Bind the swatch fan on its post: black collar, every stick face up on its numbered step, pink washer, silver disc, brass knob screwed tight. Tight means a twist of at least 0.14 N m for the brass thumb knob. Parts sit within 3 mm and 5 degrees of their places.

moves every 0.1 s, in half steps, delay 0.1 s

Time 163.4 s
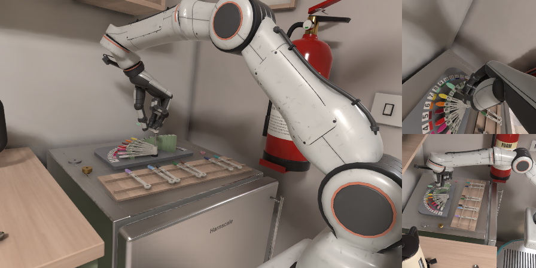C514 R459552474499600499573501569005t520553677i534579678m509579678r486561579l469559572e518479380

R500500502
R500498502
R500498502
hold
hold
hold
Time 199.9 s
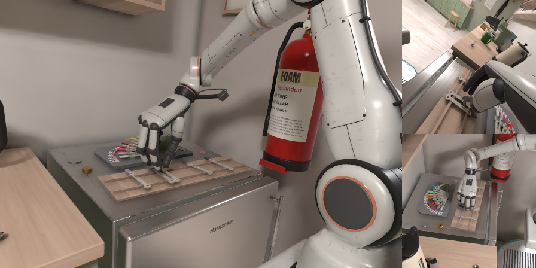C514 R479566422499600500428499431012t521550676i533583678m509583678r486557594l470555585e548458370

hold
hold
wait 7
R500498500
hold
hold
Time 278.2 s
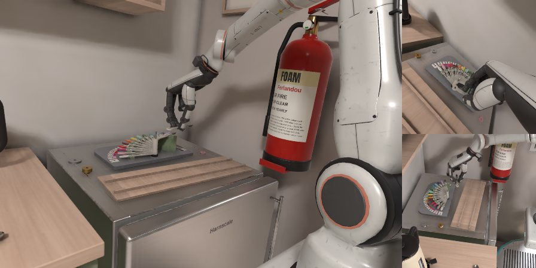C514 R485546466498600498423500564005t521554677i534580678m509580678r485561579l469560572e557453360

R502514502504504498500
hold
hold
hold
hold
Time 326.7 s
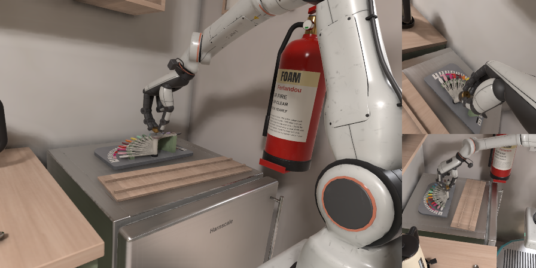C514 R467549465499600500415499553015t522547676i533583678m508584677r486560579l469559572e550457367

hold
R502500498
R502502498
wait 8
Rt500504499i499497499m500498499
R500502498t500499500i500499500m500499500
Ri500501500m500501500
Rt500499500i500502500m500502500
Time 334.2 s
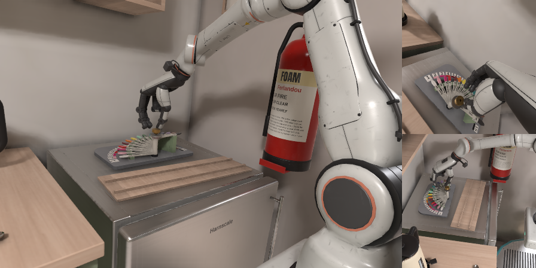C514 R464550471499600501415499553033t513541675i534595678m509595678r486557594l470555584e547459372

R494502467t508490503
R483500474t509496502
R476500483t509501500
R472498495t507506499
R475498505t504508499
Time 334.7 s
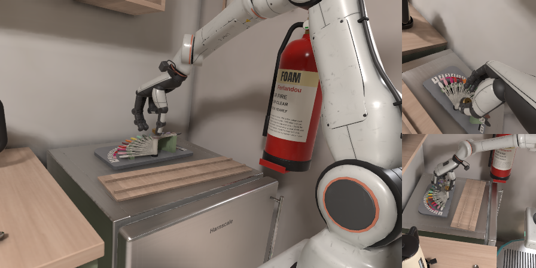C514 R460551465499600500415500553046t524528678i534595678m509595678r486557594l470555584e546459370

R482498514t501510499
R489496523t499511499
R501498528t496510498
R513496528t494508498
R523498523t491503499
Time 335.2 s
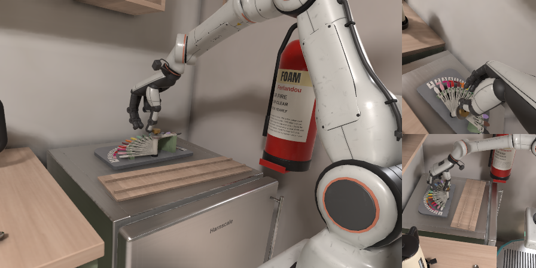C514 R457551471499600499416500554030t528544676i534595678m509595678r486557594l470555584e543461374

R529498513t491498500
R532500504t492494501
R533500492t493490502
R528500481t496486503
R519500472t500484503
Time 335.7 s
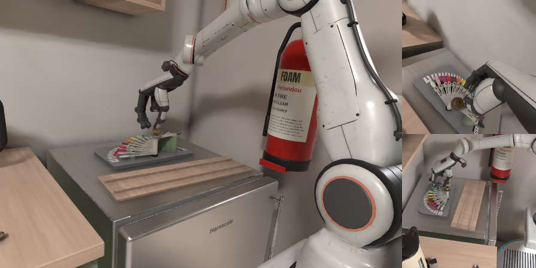C514 R463550472499600500416499553027t515546674i534595678m509595678r486557594l470555584e546460373

R510502465t504485503
R510504465t507488503
R515502474t509495502
R518500484t505502500
R513498493t502506499
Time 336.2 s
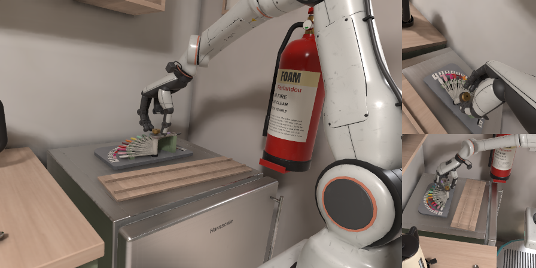C514 R467551465499600500416499553043t521530678i534595678m509595678r486557594l470555584e549457367

Rt500507499
hold
hold
hold
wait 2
R491498505
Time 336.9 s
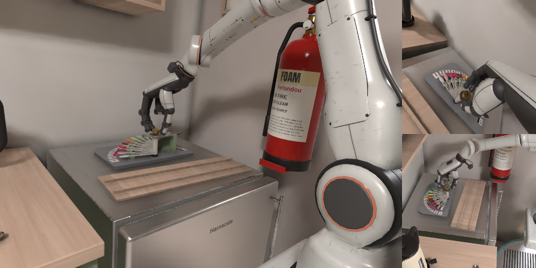C514 R467551465499600500415499553036t521537677i534595678m509595678r486557594l470555584e549457367

R481496510
R473498503
R473498493
R471498493t502506499
R470498500t503510499
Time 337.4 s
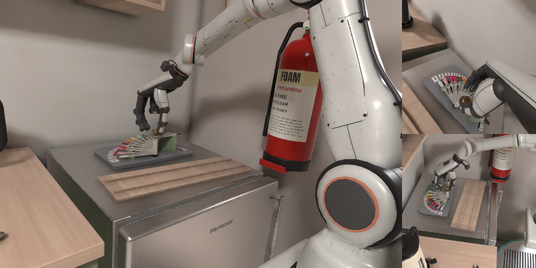C514 R461551465500600499416500554045t521529678i534595678m509595678r486557594l470555584e546458369

R475498511t501513498
R481498522t499514498
R493496529t496511498
R500496532t494507498
R502498532t493502499
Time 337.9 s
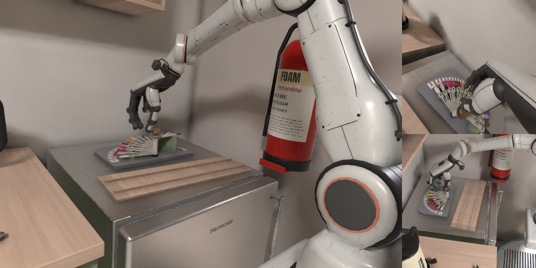C514 R456551471500600500416500554029t522544676i534595678m509595678r486557594l470555584e543461374

R495498522t498496501
R487496492t500494501
R484496464t501494501
R500496450
R520500450
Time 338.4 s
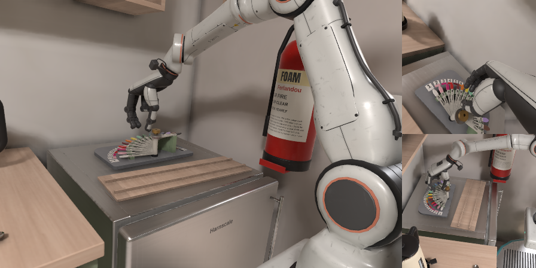C514 R454551467499600500415499553035t521539676i534595678m509595678r486557594l470555584e543460372

R539498462
R549498480
R554498502
R548500518
R530500516
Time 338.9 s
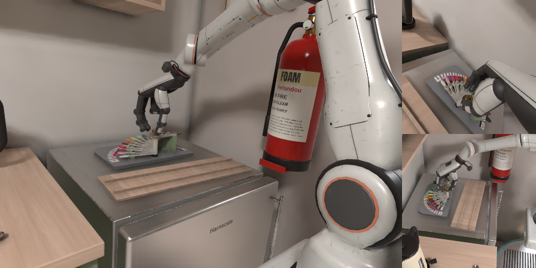C514 R466551464499600501416499553035t521538676i534595678m509595678r486557594l470555584e549456367

hold
hold
R502498498
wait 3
Rt500505500i500494500m500494500
hold
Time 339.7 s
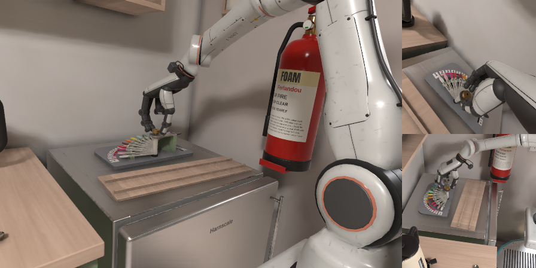C514 R467551465499600500415499553035t521538676i534595678m509595678r486557594l470555584e550457367

Ri500494500m500494500
Rt500504500i500494500m500494500
Ri500494500m500494500
Rt500504500i500494499m500494499
Rt500503499i499497499m500497498
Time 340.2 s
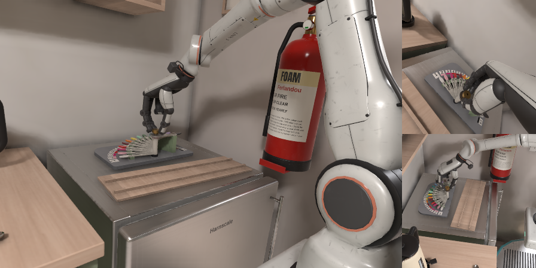C514 R467551465499600500415499553020t521544677i534586679m509586679r486557594l470555584e549457367

Rt501511497i499495498m499495497r500501497l500501497
Rt502518495i498491497m499491496r500500496l501500496
Rt502519494m499490496r500500496l501501496
Ri498489497m500489496r500500496l501501496
Rt502519495r500500496
Rr500500496l500501497
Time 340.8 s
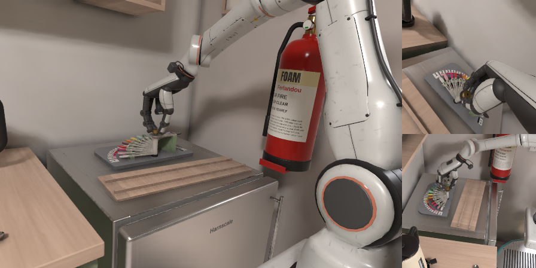C514 R467551465499600500415499553018t521546676i534585678m509586678r486557588l470557579e550457367

Rt502519494r500501496l500501497
hold
R502498498500504500500r499501496l500501497
R502498498500514500500
R502498498500522500500r499501497l500501497
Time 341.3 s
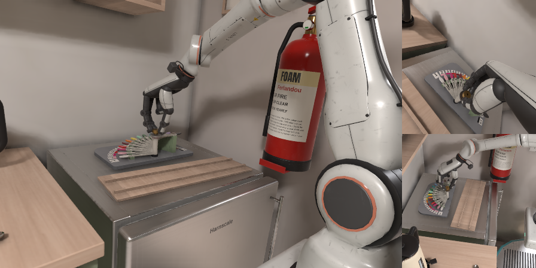C514 R467551465499600500417499555018t521546676i534585678m509586678r486558583l470558575e550456366

R502498498500530500500
R502498498500536500500r500502498
R502498498500538500500
R502498498500536498500
R502498498502536498500t505519495m499487495r499502499
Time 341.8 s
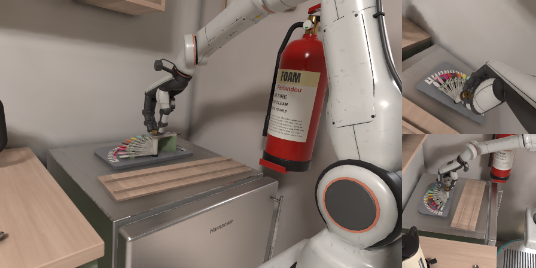C514 R467551465498600499437500578017t519546676i534584678m510587679r486560580l469559572e550455362

R502498498502536498500
R504498498500538498500t507519495i498492497
R504500498500538498500
R504500498500538498500
R506500499500536498500t506518494m498485493
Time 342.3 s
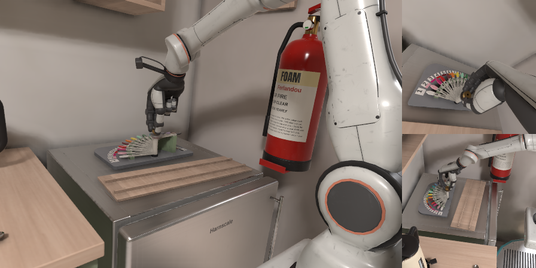C514 R467551465498600500467499594016t519547676i534582678m510588679r485561579l469559572e547455360

R506500499500538498500
R504500498498538498500
R504498500500538498500
R504498500500538498500
R504498498500538498500t508517495m500488495
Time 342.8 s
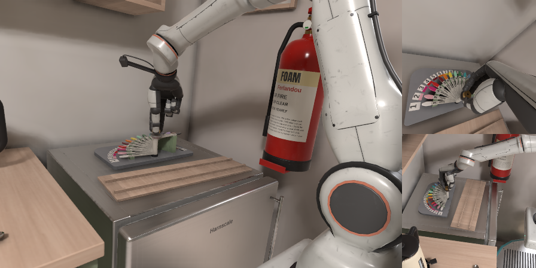C514 R467552465498600500501500600015t518548676i534583678m508586678r485561579l469559572e542457362

R504498498498532498500
R504498498498524498500
R504498498500488500500t510517495m500487495
hold
hold
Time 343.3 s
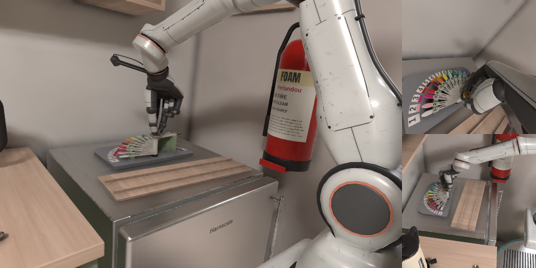C514 R467551465498600500511500599016t519548676i534583678m509587678r485561579l469559572e541457362

R502498500500502500500
hold
Rt505509498i499496499m499493498
Rt500501500i500501500m500500501l500500501
Rt500499500m500501500l500500501
Rt501499500i500502500m500502500l501500500
Rt501498500i500502500m500502499l501500500
Rt501498500i500503500m500503500
Rt502492500i500511500m500507500r501497504l501498503
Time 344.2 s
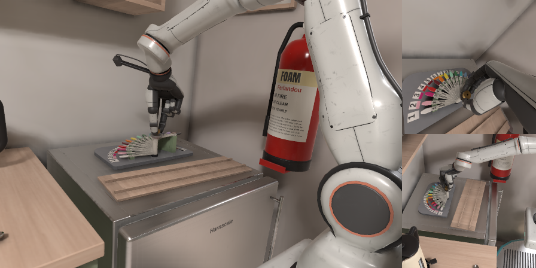C514 R467552465498600500511500599022t519544676i535586678m509589679r485561579l469559572e541457363

R502498498i499510500m500506500r500498504l501497505
Rt502496500i499507500m500504499r500497509l501497508
Rt501499500i499501500r500500506l501499505
R502492498r500499504
R502482498r500500503l501500502
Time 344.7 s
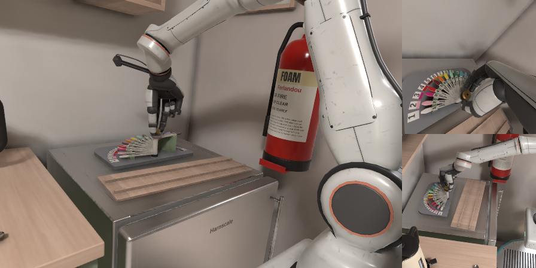C514 R467551465498600500511500599036t521538676i534595678m509595678r486558588l469556580e541457362

R504464496r500500503l500500502
R507446495r500500503l500500503
R520434480t501494500i500506500m500506500r500500503l500500503
R541430458t501488500i500512500m500512500l501500502
R557436440t500484500i500516500m500516500r500499502
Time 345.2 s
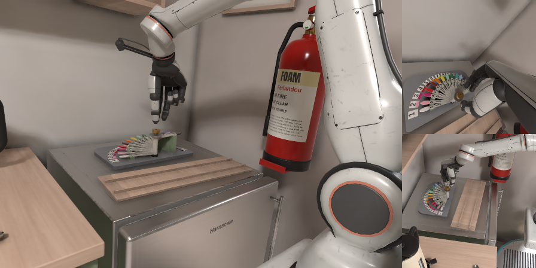C514 R471537460498600500511500599047t522532676i534601678m509601678r486558593l469556584e547454356

R569438429t500486500i500514500m500514500
R566446433498500498500i500508500m500508500
R557454442
R543466457
R530478471496500498500
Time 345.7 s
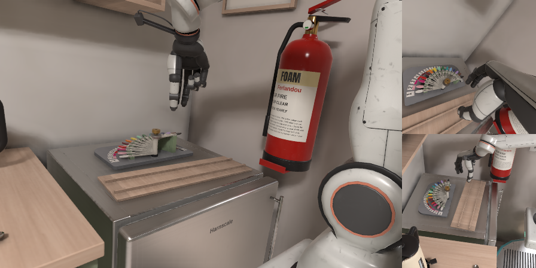C514 R486524444497600501511499599075t521518676i534614678m509615678r486557594l470556584e564450340

R516488484
R507496495
R502500500
hold
hold
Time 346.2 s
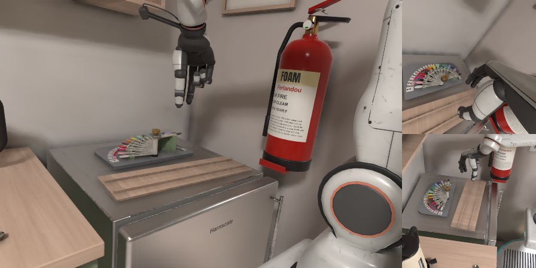C514 R488523442498600500511500599075t521518676i534614678m509615678r486557594l470556584e566450338

hold
hold
hold
hold
hold
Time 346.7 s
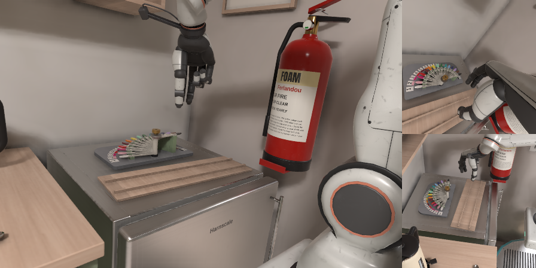C514 R488523442499600500511501599075t521518676i534614678m509615678r486557594l470556584e566450338

hold
hold
hold
hold
hold
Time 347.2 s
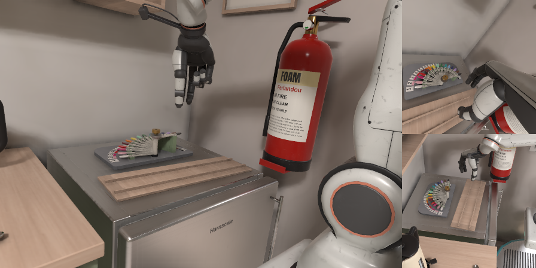C514 R488523442499600500511501599075t521518676i534614678m509615678r486557594l470556584e566450338

done
